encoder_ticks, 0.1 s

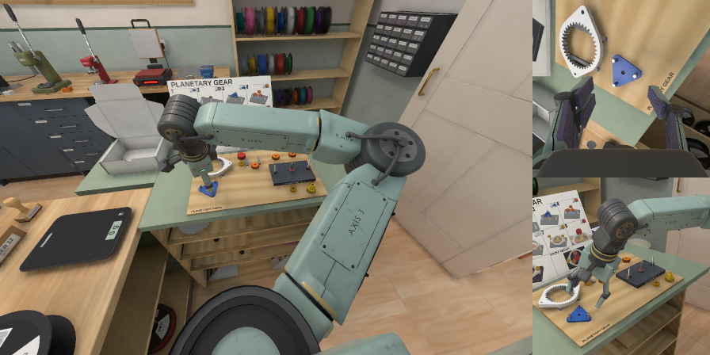R joints 60 107 -71 128 -85 84 -34, 662 65 107, 38 6 -92, -89 -26 -38, 75. Torso joints 617. Camera 235 -20 490, 69 -18 -70, -25 -97 0
2731,3266,1245,3502,1083,3000,1666,75,617

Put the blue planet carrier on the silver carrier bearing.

2715,3263,1226,3477,1097,3008,1652,75,617
